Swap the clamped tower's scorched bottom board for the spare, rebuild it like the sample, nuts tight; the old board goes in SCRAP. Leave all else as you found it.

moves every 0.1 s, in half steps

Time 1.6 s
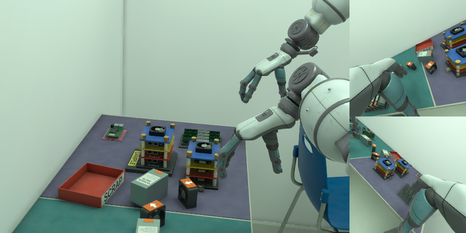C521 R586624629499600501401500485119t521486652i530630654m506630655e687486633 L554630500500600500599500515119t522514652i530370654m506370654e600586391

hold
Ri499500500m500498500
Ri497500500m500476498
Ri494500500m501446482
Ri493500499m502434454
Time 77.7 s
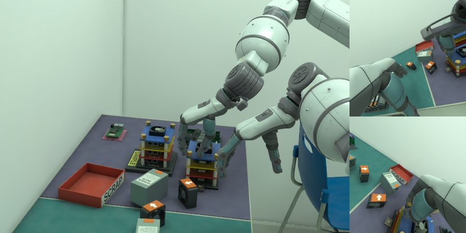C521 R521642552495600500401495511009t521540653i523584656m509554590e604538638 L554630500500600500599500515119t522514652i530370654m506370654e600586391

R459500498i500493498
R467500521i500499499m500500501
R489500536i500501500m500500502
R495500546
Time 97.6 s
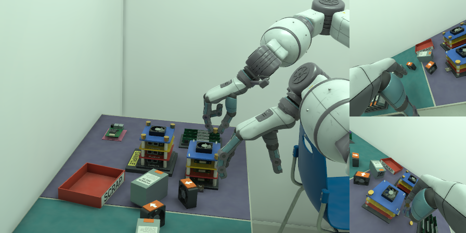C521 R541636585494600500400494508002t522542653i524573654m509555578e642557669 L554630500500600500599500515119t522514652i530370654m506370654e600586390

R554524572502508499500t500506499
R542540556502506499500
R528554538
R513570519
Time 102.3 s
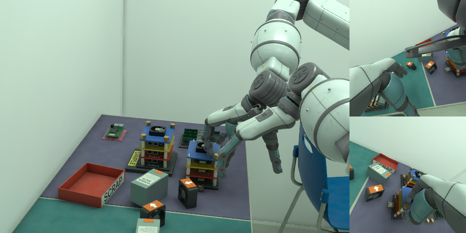C521 R539643552495600503414495551013t521535653i523581655m509554593e601539634 L554630500500600500599500515119t522514652i530370654m506370654e600586391

hold
Rt500504500i500496500
Rt500504500i500496500
Rt500504500i500496500
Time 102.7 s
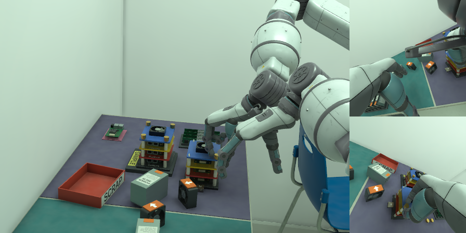C521 R539643552495600503414495551005t521540653i524576655m509554593e601539634 L554630500500600500599500515119t522514652i530370654m506370654e600586391

Rt500504500i500496500
Rt500501500i500499500
Rt501506498i501493498m500500498
Rt501512496i502487496m500499496
R500500500500494500500t502516495i503485495
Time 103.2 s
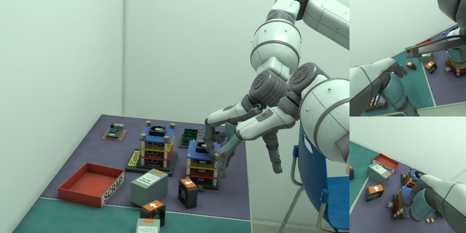C521 R539643552495600503414495551001t521543653i524574655m509554591e601539634 L554630500500600500599500515119t522514652i530370654m506370654e600586391

R500500500500476500500t502515495m500500496
R500498500500462500500t502516495i502484494m500500496
R500498500498454499500i502485495m500500496
R500500500498452499500m500500496
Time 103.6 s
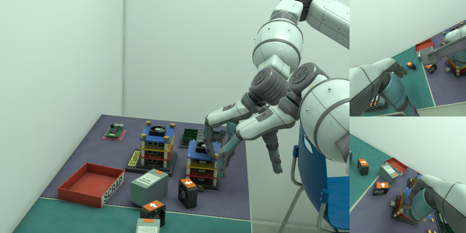C521 R539643552495600502403495524000t521543653i524573655m509554585e606541641 L554630500500600500599500515119t522514652i530370654m506370654e600586391

R500498500498454501500
R500498500498454501500m500500496e543524546
R500500500498452499500
R500500500498458499500m500501497
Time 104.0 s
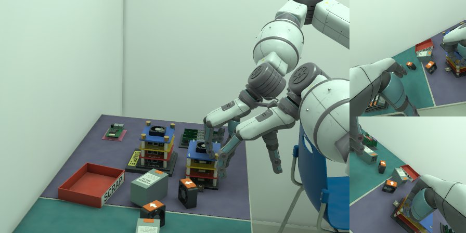C521 R539643552495600500401495490000t521544653i524574655m509554581e615545650 L554630500500600500599500515119t522514652i530370654m506370654e600586391

R500498500498478501500
hold
R501500498500500500500t503515495m500501498
hold
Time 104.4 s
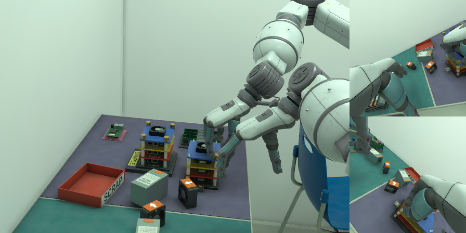C521 R539643552494600500402494484001t521544653i524573655m509555579e617546652 L554630500500600500599500515119t522514652i530370654m506370654e600586391

R501498498500502500500t502510497i501490497m500500499
R502496499500512500500t500502499i500497499m500499501
R507496498500522500500t500499500i500501500
R512496495500526500500
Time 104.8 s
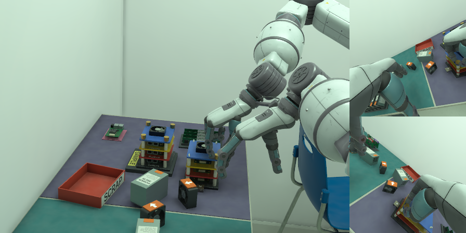C521 R540643552494600500400494494002t520543652i524577655m509555579e616545651 L554630500500600500599500515119t522514652i530370654m506370654e600586391

R517496491500526500500t500499500
R521498477501526498500t500498500i500498499
R510500472501522498500t500497500i500496498
R479502481502514499500i501494498
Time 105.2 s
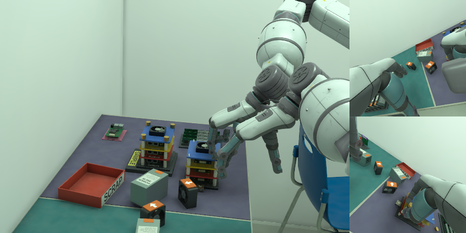C521 R542643547495600500401495510005t520541653i523577655m509555580e610542645 L554630500500600500599500515119t522514652i530370654m506370654e600586391

R458500502i501496499
R472500525t501499500i500500501m500500506
R492502539m500500505e526518533
R495500546t499500500
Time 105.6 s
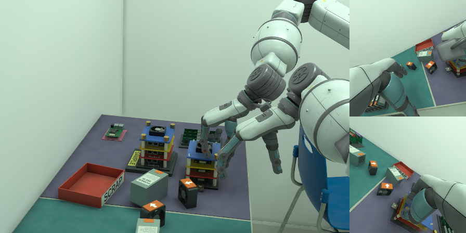C521 R537643552495600501401495512011t524534654i524577655m509554584e610543645 L554630499500600500599500515119t522514652i530370654m506370654e600586390

R495500544499500502500i500501500m500500503
R521500521t497507499
R544502492m500500503
R531500472t500501500m500500503
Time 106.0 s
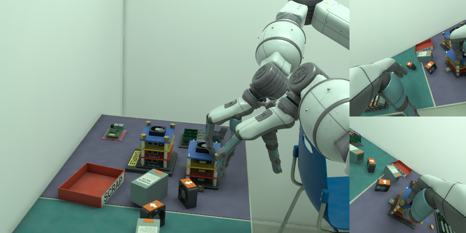C521 R541643556495600500401495512006t521539653i524578655m509554587e615545650 L554630500500600500599500515119t522514652i530370654m506370654e600586391

R509498463t501499500
R505500456i500498499m500500503
R502500459i501493498m500500503
R477500479i501491498
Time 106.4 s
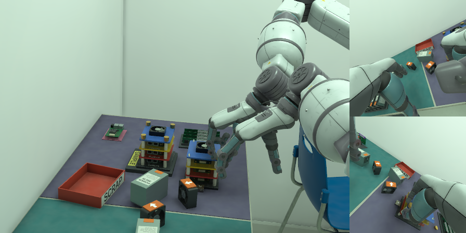C521 R541643547495600501401495511007t521539653i523578655m509554591e609542644 L553630499500600500599500515119t522514652i530370654m506370654e600586391

R460498503
R472500525i500499500m500500501
R492502539i500501500
R495500546
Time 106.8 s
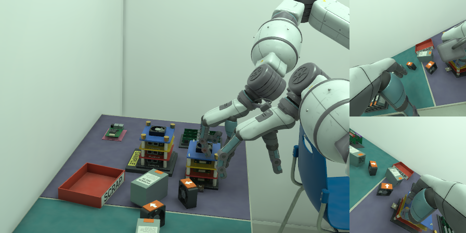C521 R537643552495600501401495511011t525534654i524577654m509554592e610543645 L554630499500600500599500515119t522514652i530370654m506370654e600586391

R498500543t496504500
R529500521t496507499
R552502493
R531500474t500501500
